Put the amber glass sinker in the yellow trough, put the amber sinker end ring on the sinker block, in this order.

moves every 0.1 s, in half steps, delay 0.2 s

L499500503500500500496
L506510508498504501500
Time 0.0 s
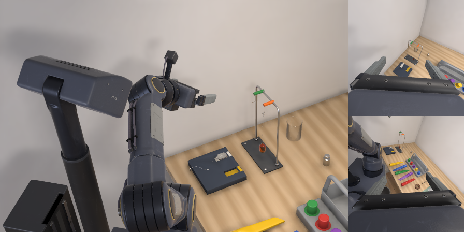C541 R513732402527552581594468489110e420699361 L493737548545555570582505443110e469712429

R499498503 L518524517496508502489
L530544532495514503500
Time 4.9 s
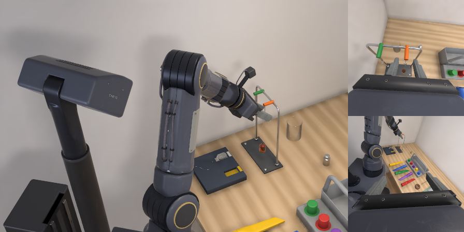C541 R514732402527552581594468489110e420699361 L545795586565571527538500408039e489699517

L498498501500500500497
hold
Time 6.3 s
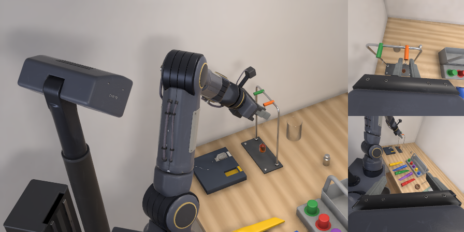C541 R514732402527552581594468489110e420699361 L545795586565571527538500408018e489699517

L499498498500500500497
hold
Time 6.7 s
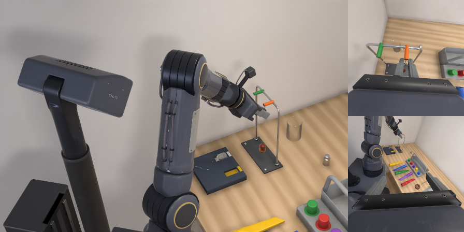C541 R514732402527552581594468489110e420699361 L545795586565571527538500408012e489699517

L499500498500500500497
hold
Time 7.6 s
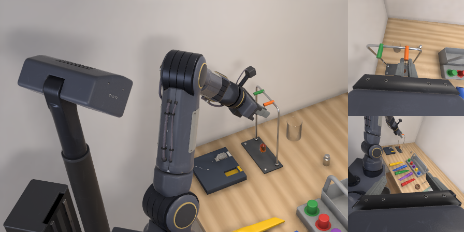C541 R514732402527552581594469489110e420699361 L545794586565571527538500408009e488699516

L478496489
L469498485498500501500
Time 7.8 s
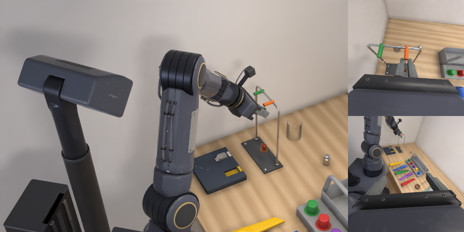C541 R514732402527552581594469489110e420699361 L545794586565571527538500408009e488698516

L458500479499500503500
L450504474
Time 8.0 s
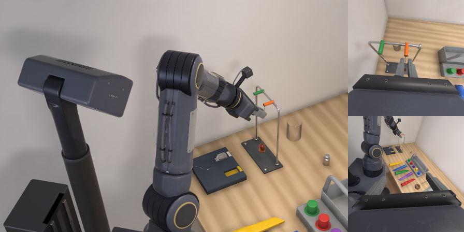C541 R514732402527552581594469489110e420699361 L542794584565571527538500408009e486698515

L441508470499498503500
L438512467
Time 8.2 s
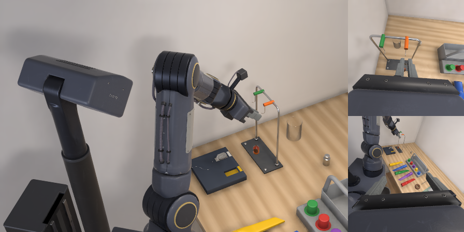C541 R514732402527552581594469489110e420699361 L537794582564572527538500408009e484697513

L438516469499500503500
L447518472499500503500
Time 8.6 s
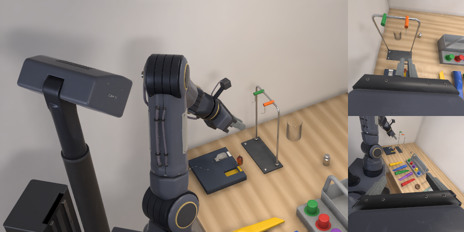C541 R513732402527552581594468489110e420699361 L524797575563573527539500408009e479695509

L474514489
L484510491
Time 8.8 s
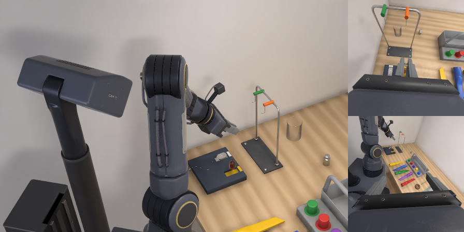C541 R513732402527552581594468489110e420699361 L521798574563573527539500408009e478695509

L491504496
hold
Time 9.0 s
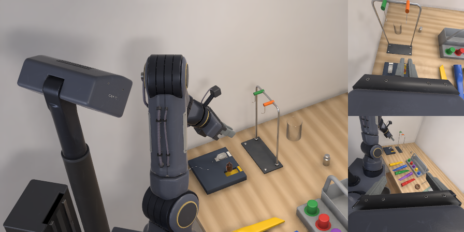C541 R513732402527552581594468489110e420699361 L517800572562573527539500408009e479695509

hold
hold
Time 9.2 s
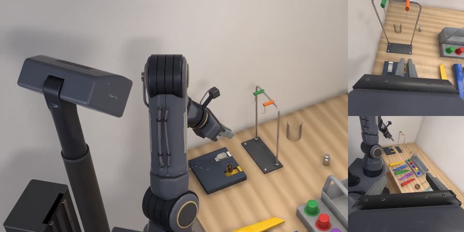C541 R513732402527552581594468489110e420699361 L517801572562573527539500408009e479695509

L500508500
L499514498
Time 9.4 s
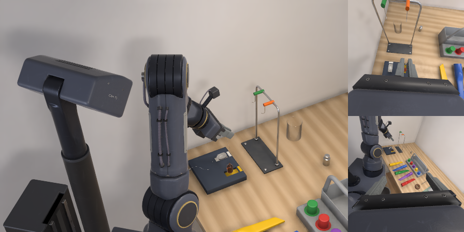C541 R513732402527552581594468489110e420699361 L517801572562574527539500408009e479695509

L499518498
L500520500
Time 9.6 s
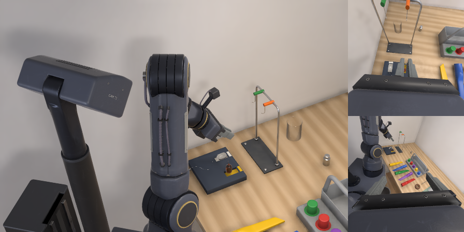C541 R513732402527552581594468489110e420699361 L517802572562574527539500408009e480695510

L499534498
L496548497
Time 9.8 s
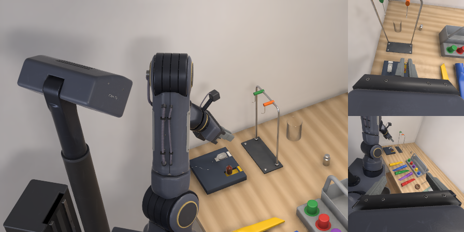C541 R513732402527552581594468489110e420699361 L517803572562574527539500408009e482696512

L488558495
L477562492
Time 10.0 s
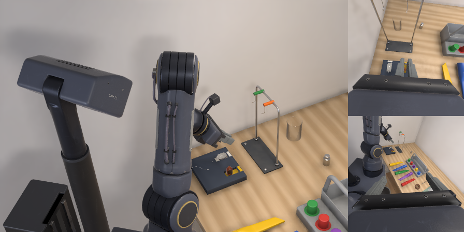C541 R513732402527552581594468489110e420699361 L517808572562574526539500408009e485698515

L462560484499498503500
L455550479
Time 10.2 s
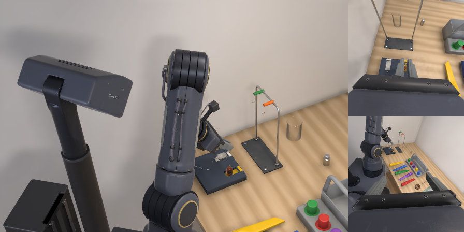C541 R513732402527552581594468489110e420699361 L516813571562574526539500408009e491701520

L458536481
L470524486
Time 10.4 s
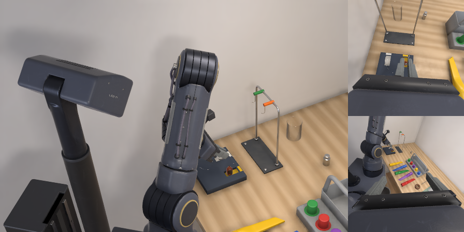C541 R514732402527552581594468489110e420699361 L511821569561574527540500408009e496706527

L485514492
L494506497
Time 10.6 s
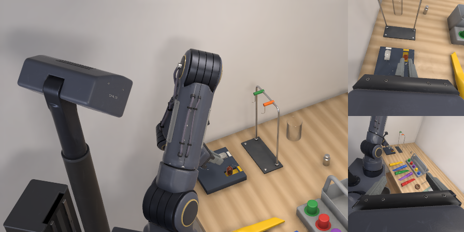C541 R513732402527552581594468489110e420699361 L507824568561574527540500408009e498710531

hold
hold
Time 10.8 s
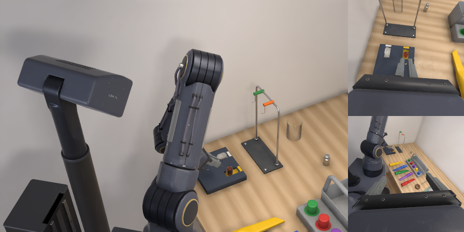C541 R513732402527552581594468489110e420699361 L506826567561574527540500408009e499712534

hold
hold
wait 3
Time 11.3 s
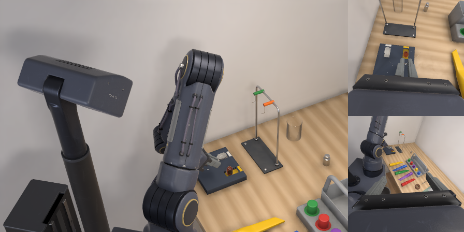C541 R513732402527552581594468489110e420699361 L506826567561574527540500408009e499712534

hold
hold
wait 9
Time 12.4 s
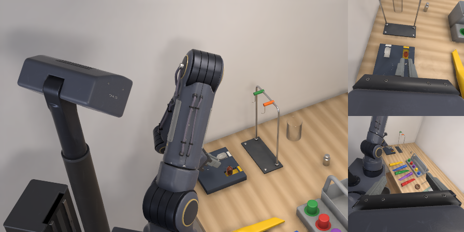C541 R513732402527552581594468489110e420699361 L506826567561574527540500408009e499712534

hold
hold
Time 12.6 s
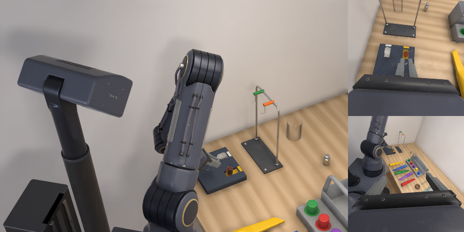C541 R513732402527552581594468489110e420699361 L506826567561574527540500408009e499712534

hold
hold
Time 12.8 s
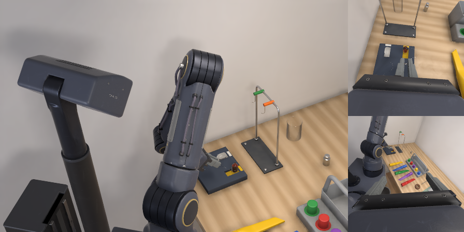C541 R513732402527552581594468489110e420699361 L506826567561574527540500408009e499712534

hold
hold
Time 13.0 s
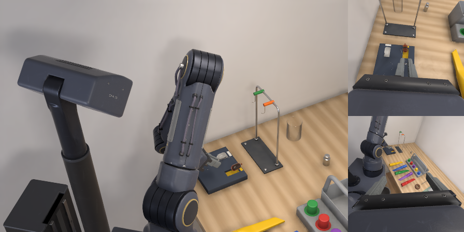C541 R513732402527552581594468489110e420699361 L506826567561574527540500408009e499712534

hold
L490510503
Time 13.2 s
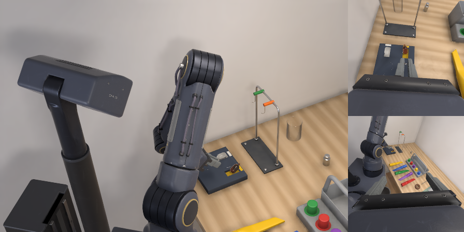C541 R513732402527552581594468489110e420699361 L506826567561574527540500408009e499712534

L480524508
L473540514
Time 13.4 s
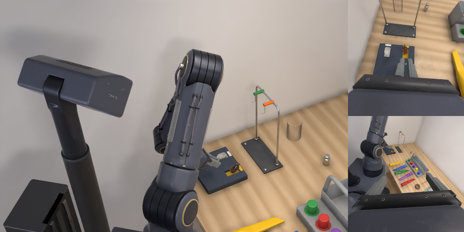C541 R513732402527552581594468489110e420699361 L506826567561574527540500408009e499712534

L472548515
L473546514
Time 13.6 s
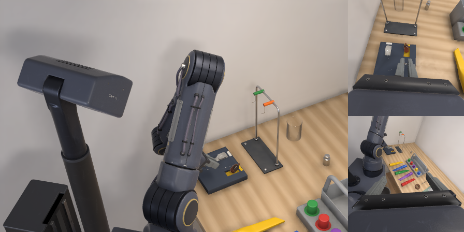C541 R513732402527552581594468489110e420699361 L504828568561574527540500408009e500715537

L480536508
L485524506
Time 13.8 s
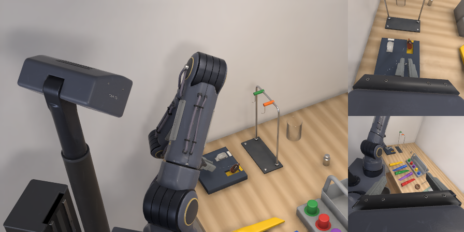C541 R513732402527552581594468489110e420699361 L501834570561574527540500408009e501722543

L489514506
hold
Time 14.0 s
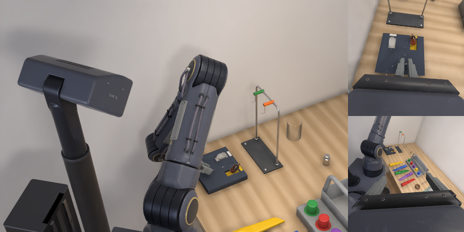C541 R513732402527552581594468489110e420699361 L499838571561574527540500408009e501727548

L497500499
hold
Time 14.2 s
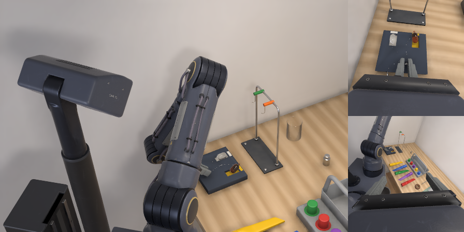C541 R513732402527552581594468489110e420699361 L497840572561574527540500408009e501729549

hold
L503492492
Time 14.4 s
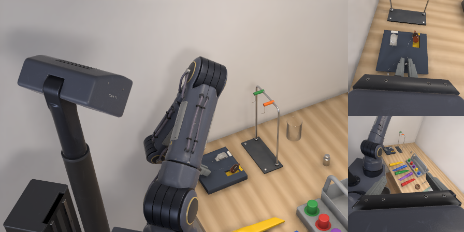C541 R513732402527552581594468489110e420699361 L497840572561574527540500408009e501729550

L507484483
L513480468
